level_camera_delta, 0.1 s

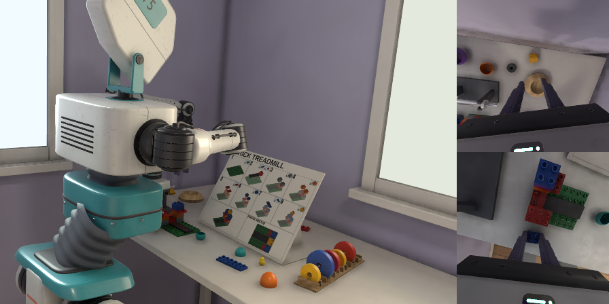R -219 567 1524, 1 100 0, 76 0 -64, 31. L -158 470 1924, 0 100 0, 54 0 84, 46. Base. Camera 584, 1 19 98, 100 -7 0

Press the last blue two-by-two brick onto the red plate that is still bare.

R501473503500502500490 B500500500
